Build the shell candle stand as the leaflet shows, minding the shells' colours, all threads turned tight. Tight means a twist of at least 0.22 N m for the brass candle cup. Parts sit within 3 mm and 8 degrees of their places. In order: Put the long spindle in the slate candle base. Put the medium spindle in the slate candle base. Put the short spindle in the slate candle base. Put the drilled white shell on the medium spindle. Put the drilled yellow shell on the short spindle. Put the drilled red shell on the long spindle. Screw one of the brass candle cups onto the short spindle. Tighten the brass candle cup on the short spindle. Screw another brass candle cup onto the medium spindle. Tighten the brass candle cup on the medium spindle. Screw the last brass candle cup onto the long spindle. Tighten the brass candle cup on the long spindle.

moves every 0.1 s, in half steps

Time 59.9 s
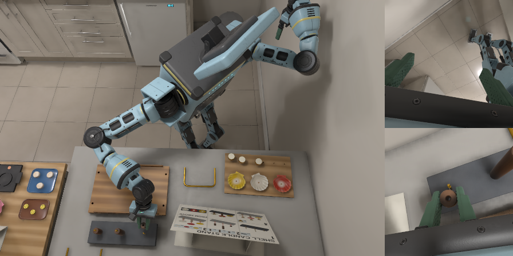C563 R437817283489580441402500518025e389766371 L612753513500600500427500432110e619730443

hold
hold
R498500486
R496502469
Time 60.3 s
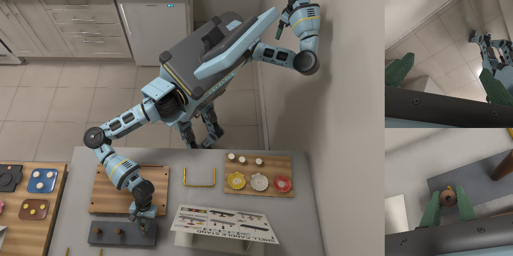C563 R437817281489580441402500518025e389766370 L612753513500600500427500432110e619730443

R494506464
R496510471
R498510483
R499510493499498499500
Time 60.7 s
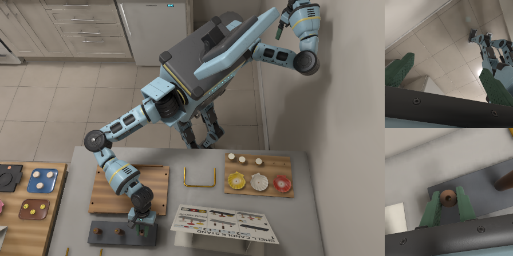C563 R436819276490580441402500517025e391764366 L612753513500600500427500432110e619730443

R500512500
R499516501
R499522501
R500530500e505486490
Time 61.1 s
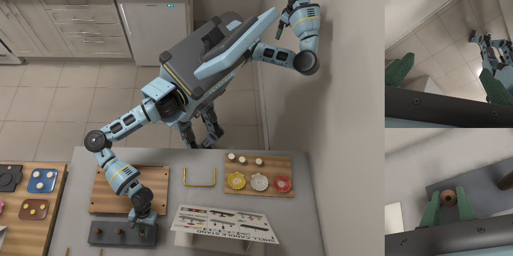C563 R436823276490580441401500517025e391764366 L612753513500600500427500432110e619730443

R500540500e505476482
R500544500e508474479
R499548501e509484481
R500526500e506490489
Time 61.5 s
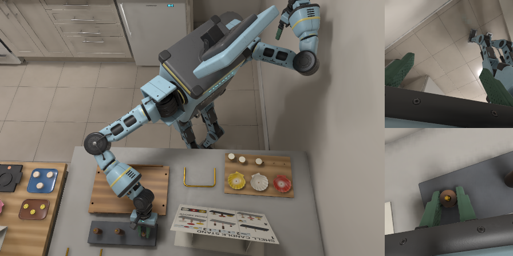C563 R436832276490580441401500517025e393760362 L612753513500600500427500432110e618730443

Re504494496
R499502501
hold
R500500500
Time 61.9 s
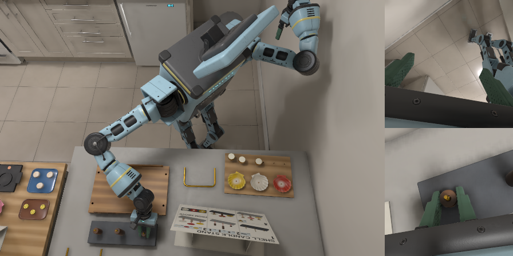C563 R436832276491580441401501517025e393759362 L612753513500600500427500432110e618729443

R500500500500500500510
R500500500500500500505
R500500500500500500513
hold
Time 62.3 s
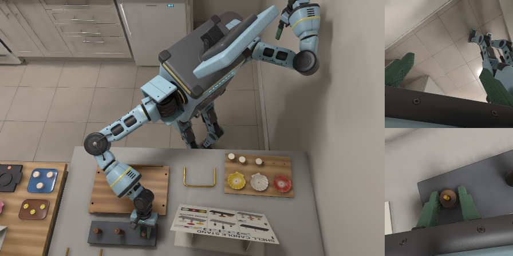C563 R436832276490580441401501517039e393759362 L612753513500600500427500432110e618729443

hold
hold
R501496501
R503482506
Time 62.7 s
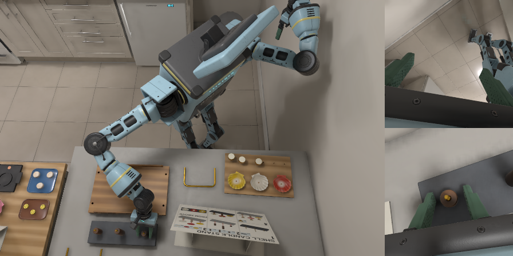C563 R436831276490580441401501517048e393759362 L612753513500600500427500432110e618729443

R502464511
R502436514
R501412516
R502396511e488504525
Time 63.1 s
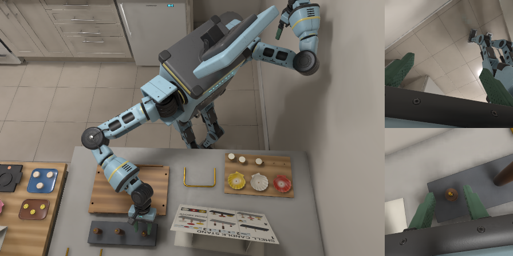C563 R436816279491580441401501516048e390759367 L612753513500600500427500432110e618729443

R501392504e495504513
R501388499e498504504
R504390502500500500503e505498493
R522394509500498500500e506496486
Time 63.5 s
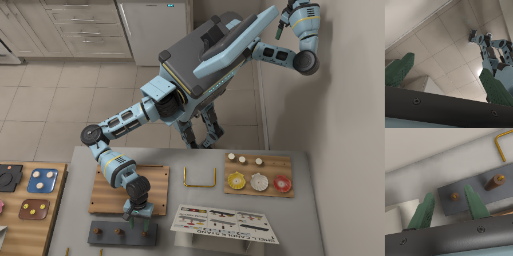C563 R437793281491580441401501516051e389760369 L612753513500600500427500432110e618729443

R542406519501494501505
R568432530501490501500
R590458539500486500505
R601484545503484500500
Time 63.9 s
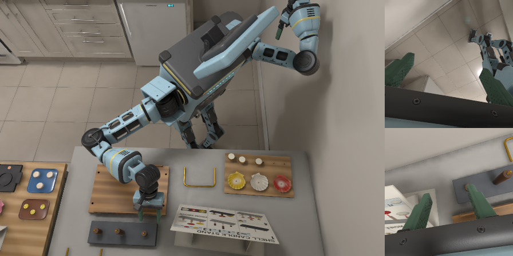C563 R450780287495580440400501509060e392757362 L612753513500600500427500432110e618730443

R604496546503484500505
R604500546501484499500
R606502547501484499505
R604502546503484500500
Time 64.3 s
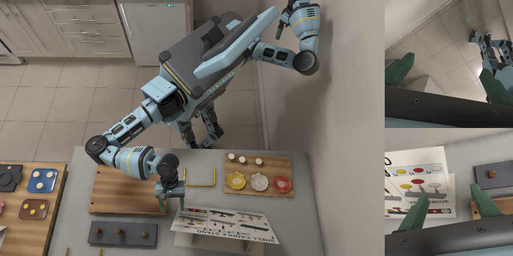C563 R475780298503581441400500496070e400752352 L612753513500600500427500432110e618730443

R606500544501484501505
R607498540500484500500
R607498537501484499505e576466438
R606500541503484500500
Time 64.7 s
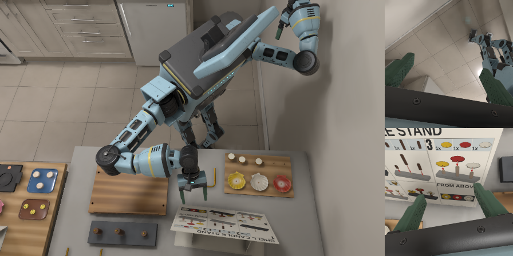C563 R495780305508581442401500486080e414747338 L612753513500600500427500432110e618730443

R603498547501484499505
R600504555503482500500
R598502557503482500505
R600500555501484499500e602468469
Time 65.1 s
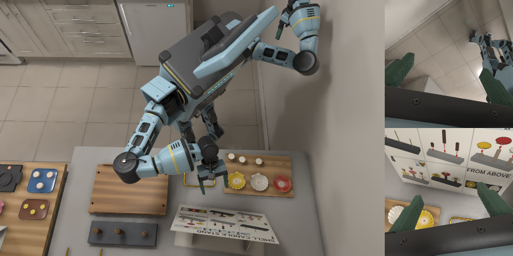C563 R520780318516582445404500472090e434740329 L612753513500600500427500432110e618730443

R601502551501484499505
R601500548500484500500
R604502548501484501505
R604500548503484500500e608482496
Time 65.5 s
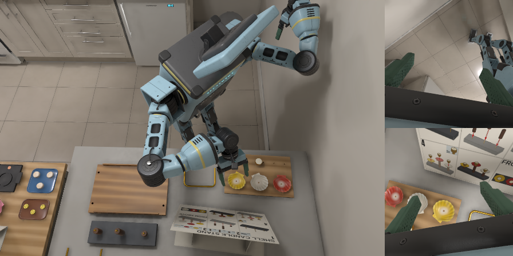C563 R539780327521582447407500463100e458735324 L612753513500600500427500432110e618730443

R603500547503482500505e602484504
R601500548500482500500e597490508
R603504550501484499504e597496514
R596528545501486499500e595510518
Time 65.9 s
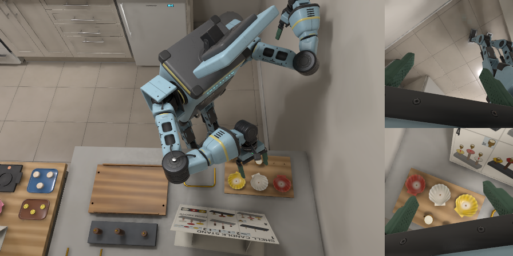C563 R564781339527583452413500451109e480733326 L612753513500600500427500432110e618730443

R585546539500486500500e581520518
R558576528500490500500e560538513
R533596516501494499500e537550504
R513610505e520558501
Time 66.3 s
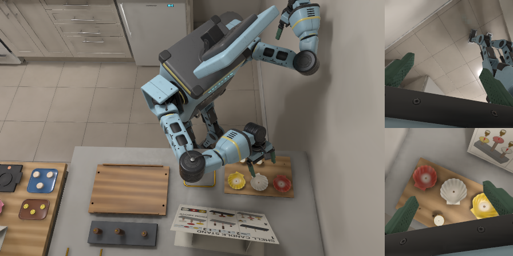C563 R575795344530584454416500446109e494740329 L612753513500600500427500432110e618729443

R503612500e513562499
R500608500e510560502
R499608501e510560505
R500580500
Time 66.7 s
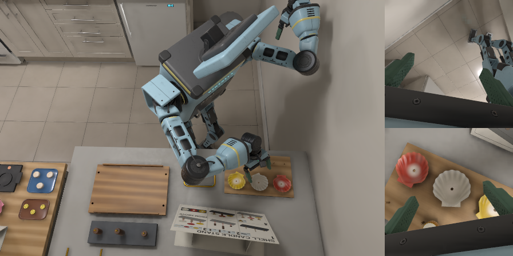C563 R576818344530584454416500445109e496753330 L612753513500600500427500432110e618729443

R500554500
R499528499
hold
hold
hold
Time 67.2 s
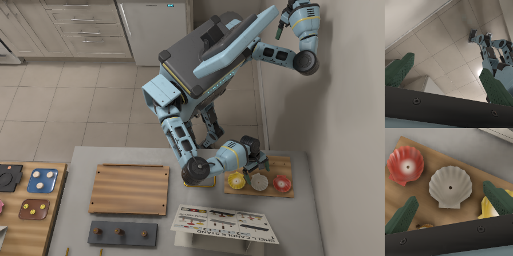C563 R576826344530583454416500445109e497757330 L612753513500600500427500432110e618729443

R505512493
R509526486
R512542481
R512548478
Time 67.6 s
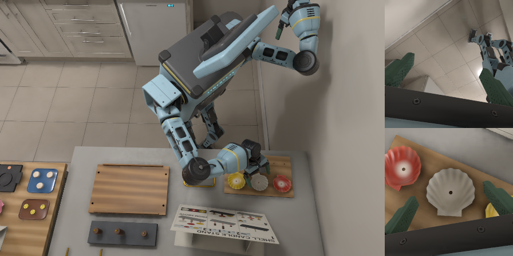C563 R577831342530584454416500445109e497760331 L612753513500600500427500432110e618729443

R509544486
R504532496
R500516500e506502503
Re504496502
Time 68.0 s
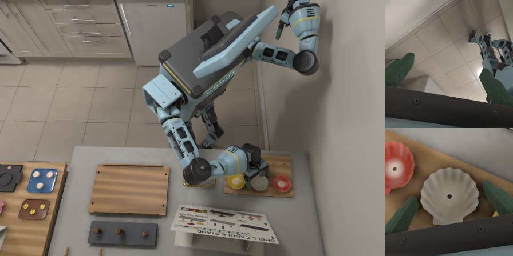C563 R579838340530583454416500445109e498764332 L612753513500600500427500432110e618729443

hold
R500500500499500501497
hold
R500500500500500500497
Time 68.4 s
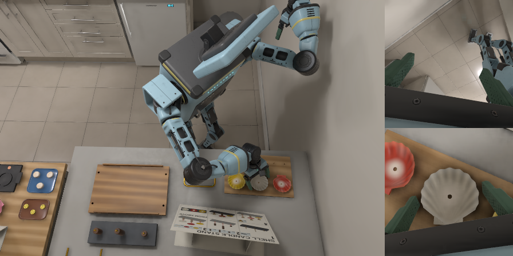C563 R579838340530583453416500445103e499764332 L612753513500600500427500432110e618729443

hold
R500500500500500500497
hold
R500500500500500500497
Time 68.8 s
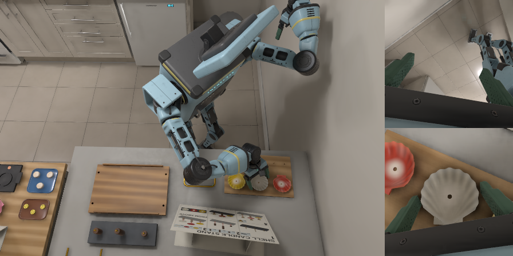C563 R579838340530583454416500445100e499764332 L612753513500600500427500432110e618729443

hold
R500500500500500500497
hold
R500500500500500500497
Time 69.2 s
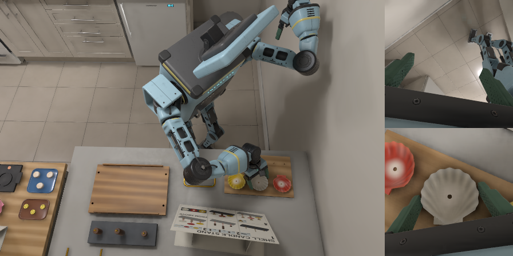C563 R579838340530583454416500445091e499764332 L612753513500600500427500432110e618729443

hold
R500500500500500500497
hold
R500500500500500500497
hold
R500500500500500500497
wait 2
R500482500
R497460500
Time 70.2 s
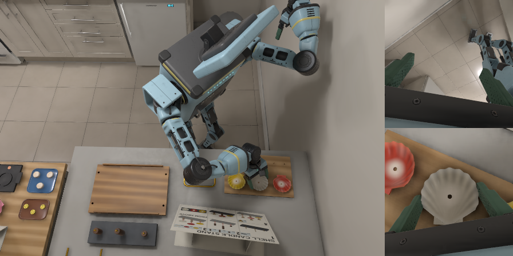C563 R579838340530583454416500445089e499763332 L612753513500600500427500432110e618729443

R489432497
R476412495500502500500
R465402491500504500500e463440480
R455402490500506500500e456438481
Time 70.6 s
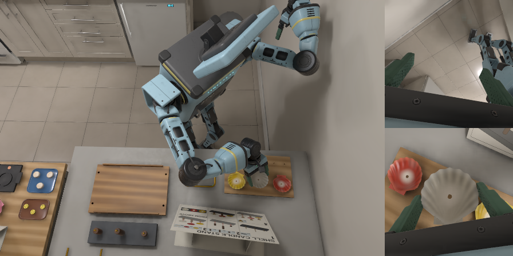C563 R574819339530583453416500446089e493753328 L612753513500600500427500432110e618729443

R451404488500506500500e450442484
R448404488500506500500
R438412486501508501500
R427422483501508501500
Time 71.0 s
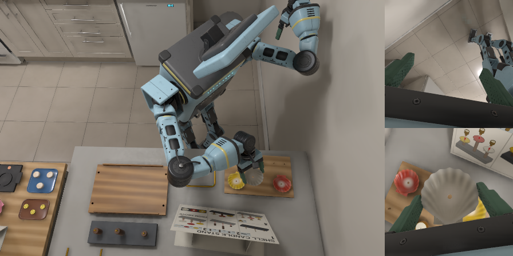C563 R562799336528583452413500450089e480742325 L612753513500600500427500432110e618729443

R413440479500506500500
R402458479499506501500e400480494
R398478474499506501500e394492500
R397490467500506500500e385502508
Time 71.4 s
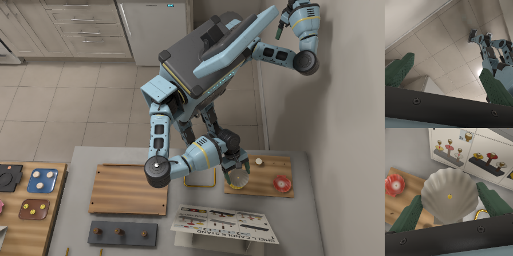C563 R542789332526583450411500454089e460738324 L612753513500600500427500432110e618729443

R403498450501506501500
R414496435501506501500
R415496431500506500500
R412496434499506501500
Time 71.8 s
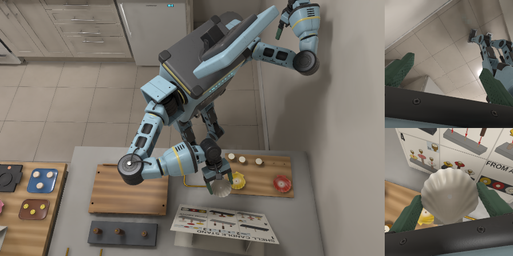C563 R525789321524583450410500457089e434742328 L612753513500600500427500432110e618729443

R408496441
R403496448500504500500
R400498456500506500500
R395500463
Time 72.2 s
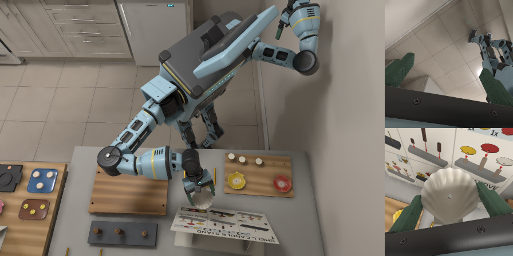C563 R504788309522583449408500460089e413748340 L612753513500600500427500432110e618729443

R395500471500504500500
R392498477500506500500e421534580
R392500485e433538583
R390502492499504501500e439538591
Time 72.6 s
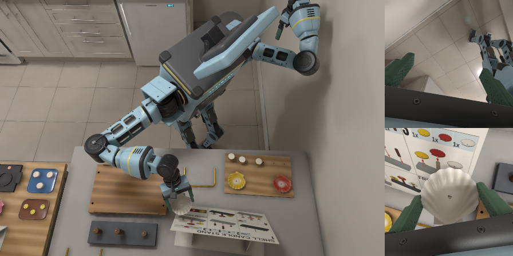C563 R478788303520584449407500463089e396755357 L612753513500600500427500432110e618730443

R391500502500504500500e446536595
R391506511501504501500e453534597
R392502515500506500500e460534602
R393504522500506500500e469532605
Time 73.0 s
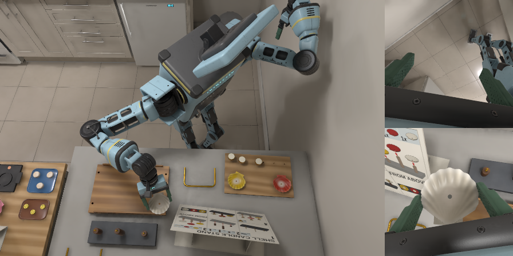C563 R455788304519583448406500466089e385763378 L612752513500600500427500432110e618729443

R393510525501506501500e477532602
R396500520499506501500e485524593
R394500502500506500500e491512570
R394504485500504500500e498512548
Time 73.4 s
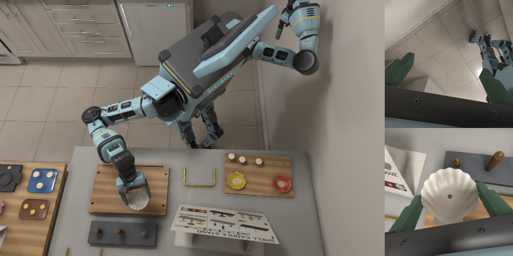C563 R432790308516584447405500470089e382768397 L612753513500600500427500432110e618729443

R392502477500506500500e500510533
R391502475500506500500e501504518
R393510476500506500500e499502514
R395524477499506501500e501504510
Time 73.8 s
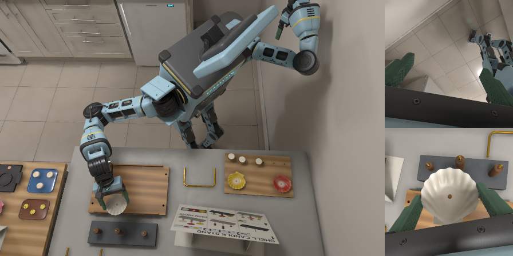C563 R409791303515584447404501473089e382769403 L612753513500600500427500432110e618729443

R400538477499508501500e503510506
R407550479501508501500e504516499
R413562482501510501500
R423566484499510501500
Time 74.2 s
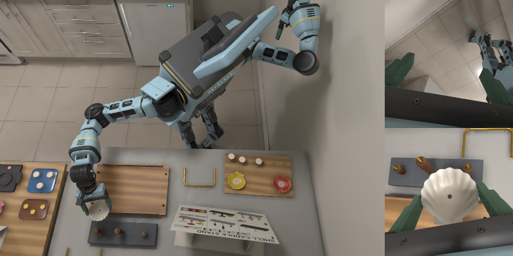C563 R389801298512584447402500479089e383772403 L612753513500600500427500432110e618730443

R443554488499508501500
R462538491
R483518496
R496506498
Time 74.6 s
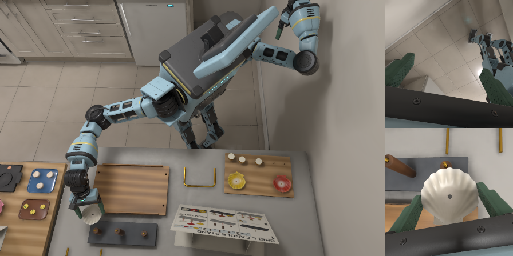C563 R379810297510584446402500482089e383774402 L612753513500600500427500432110e618730443

hold
hold
R504500483
R507500464500502500500e503502462
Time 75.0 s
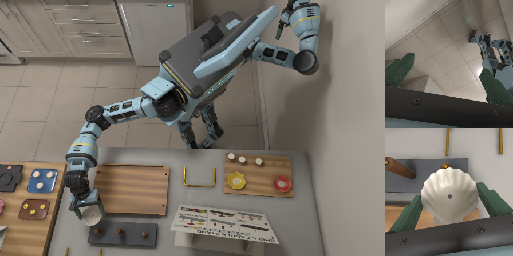C563 R380810294510584446402500482089e383774401 L612753513500600500427500432110e618730443

R511500444
R513500434
R511504441
R508508458
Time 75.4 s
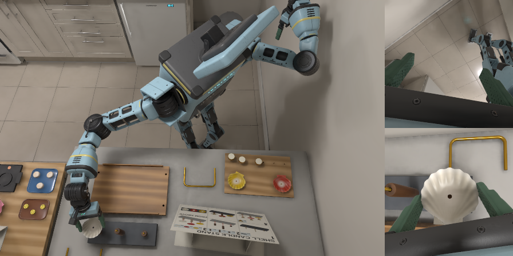C563 R382811283509584446401500483089e384772389 L612753513500600500427500432110e618730443

R504512480
R500510494
R500510500
R500512500
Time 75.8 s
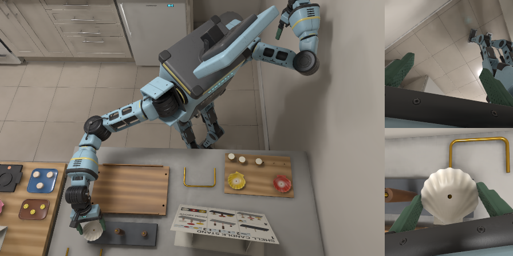C563 R383813280509584446401500483089e385772386 L612753513500600500427500432110e618730443

R500514500
R500516500e504512499
R500516500
R500514500
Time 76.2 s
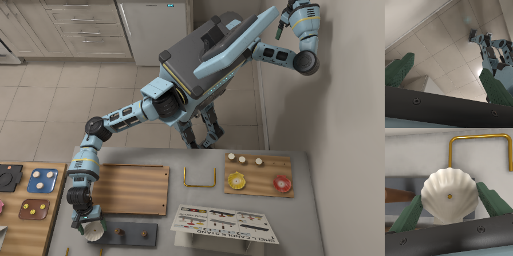C563 R383816280509584446401500483089e385774386 L612753513500600500427500432110e618730443

R500508500
R501504501501500499500
hold
R500500500
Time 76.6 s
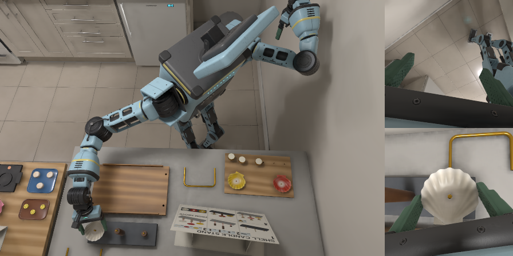C563 R383817280510584446401501483089e385774386 L612753513500600500427500432110e618730443

R500500500500500500504
hold
R500500500500500500517
hold
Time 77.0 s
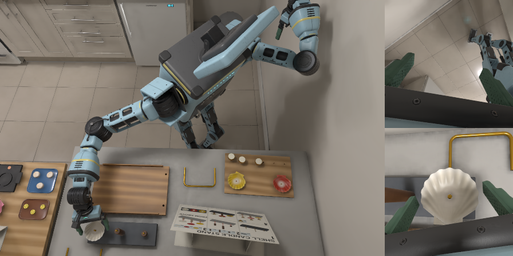C563 R383817280510584446401501483110e385774386 L612753513500600500427500432110e618730443

hold
hold
R499498501
R500482506
R502464511
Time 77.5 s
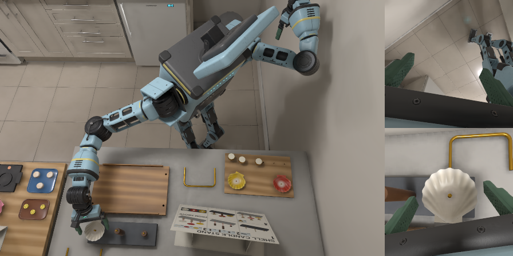C563 R383815281510584446401501483110e385773387 L612753513500600500427500432110e618730443

R520442519500504500500e492488518
R543432526500506500500e492488524
R569450531500508500500e493494525
R592478535500508500500e495496524
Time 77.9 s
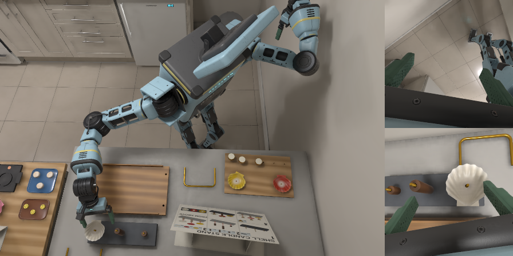C563 R394803287507584446401500488110e384771391 L612753513500600500427500432110e618730442

R602490537500508500500e496498520
R603500538500506500500e500504511
R606500539500506500500e501504501
R605498537501506499500e500498492
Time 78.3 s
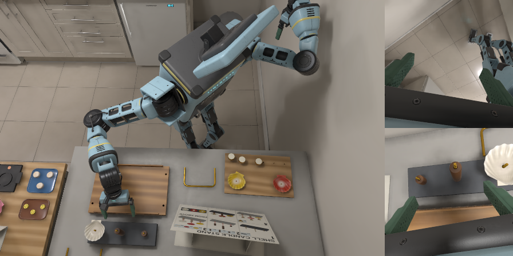C563 R416803295503584445400499493110e383771395 L612753513500600500427500432110e618729443

R606502539501506499500e502498482
R603500536500506500500e503498473
R603504530500506500500e509490451
R604502519501508499500e513488431
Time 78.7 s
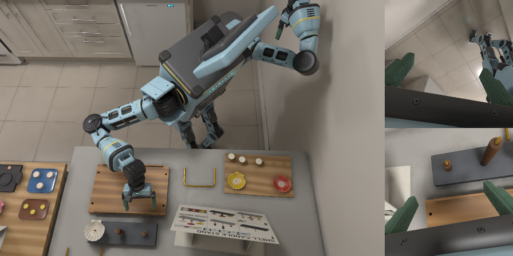C563 R435803301501583445400499498110e384770388 L612753513500600500427500432110e618730443

R606504500501508499500e523480406
R608506488500506500500
R611508488501506499500
R612502495501506499500
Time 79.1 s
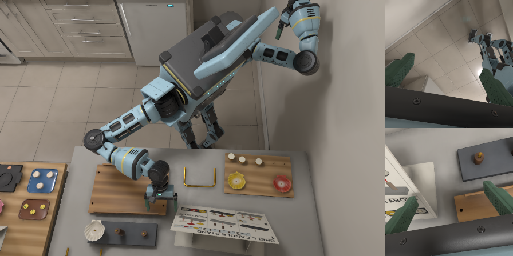C563 R459804300498583445400500503110e391764366 L612753513500600500427500432110e619730443

R609504506500506500500
R608504515500506500500
R607502524500506500500
R605500534500506500500e601438412
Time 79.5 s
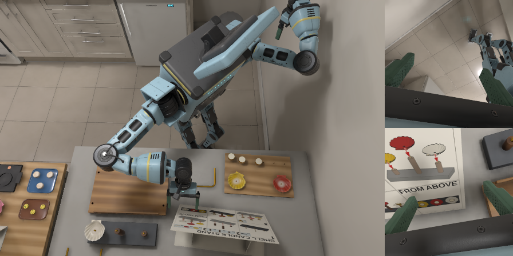C563 R485804304495583445400500508110e408752343 L612753513500600500427500432110e619730443

R601500545501504499500e608438425
R598496551500504497500
R592500559501506499500
R588494566500506500500
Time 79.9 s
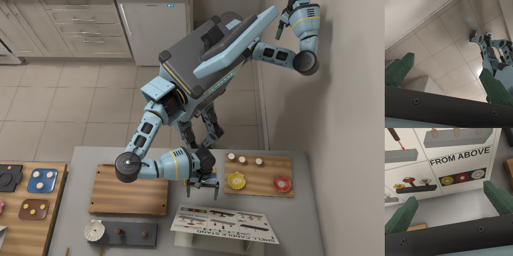C563 R506804316494583445401501512110e433740329 L612753513500600500427500432110e618730443

R582496574500506500500e626466469
R576496580501506499500e627472481
R576494580501508499500e626480490
R578496573501508501500e626486498
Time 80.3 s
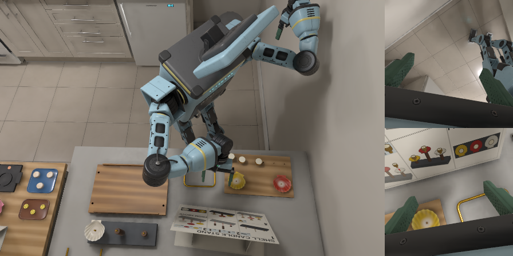C563 R521803331492583445401501517110e461735324 L612753513500600500427500432110e618730443

R588502558500508500500e628492510
R597510544500506500500e622502518
R592534535500506500500e609522522
R584556529501508499500e598536524
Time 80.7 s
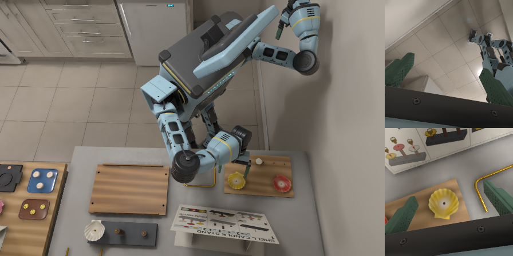C563 R542807342488583446403501523110e487736328 L612753513500600500427500432110e618729443

R561582522501508499500e580552522
R538592514500508500500
R520576507
R508554503500502497500
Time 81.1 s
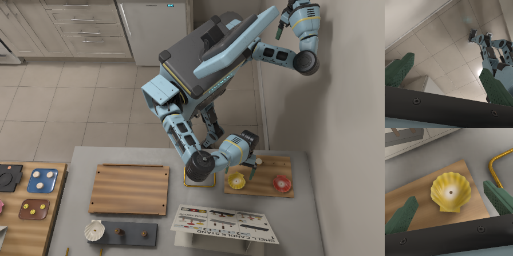C563 R550824345485583447404500528110e501747332 L612753513500600500427500432110e618730443

R503526500
R500510500500500500500
hold
hold
